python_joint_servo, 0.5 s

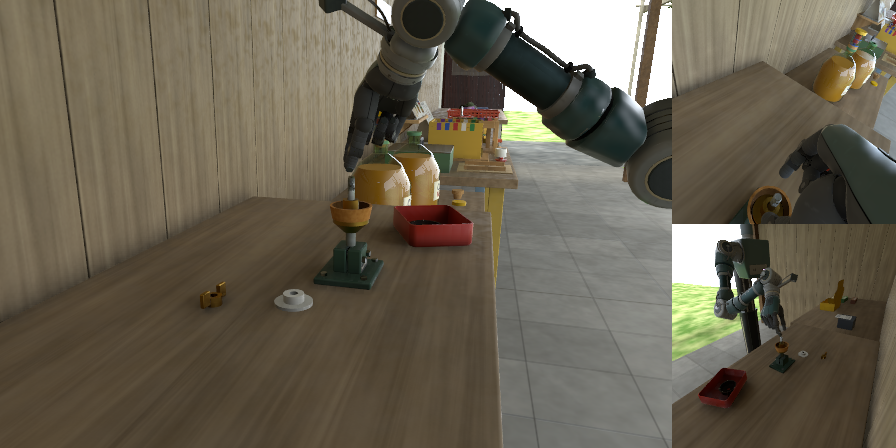R joints 27 22 -21 106 -4 -100 82, 592 -215 169, 29 15 -95, 49 -87 1, 23, tips 15 20 124, 15 73 125, 7 43 68, -10 41 60, -22 39 54. Torso joints 826. Camera 275 410 269, 46 -85 -26, -88 -48 1
arm.servo_j([0.476, 0.389, -0.360, 1.858, -0.076, -1.753, 1.435])
arm.gripper.move(0.023)
arm.move_thumb(0.015, 0.020, 0.124)
arm.move_index(0.015, 0.073, 0.125)
arm.move_middle(0.007, 0.043, 0.068)
arm.move_ring(-0.010, 0.041, 0.060)
arm.move_little(-0.022, 0.039, 0.054)
torso.move(0.826)

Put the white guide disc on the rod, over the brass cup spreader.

arm.servo_j([0.505, 0.272, -0.531, 1.746, -0.129, -1.660, 1.464])
arm.gripper.move(0.022)
arm.move_thumb(0.015, 0.021, 0.124)
arm.move_middle(0.007, 0.044, 0.073)
arm.move_ring(-0.010, 0.039, 0.064)
arm.move_little(-0.021, 0.039, 0.059)
